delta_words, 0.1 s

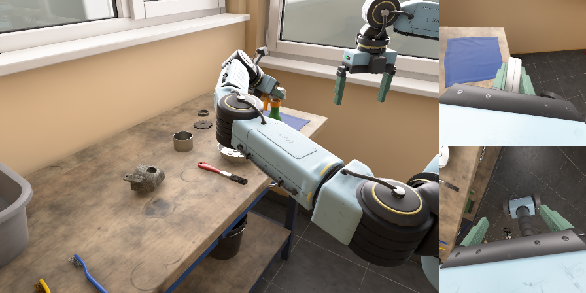R 361 291 754, 0 100 0, 99 0 15, 110. L 190 361 978, 68 57 46, 56 0 -83, 24. Camera 580, 0 50 87, 100 1 0

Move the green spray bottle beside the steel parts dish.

R right 0 L down 7 tipaway 0 close 24
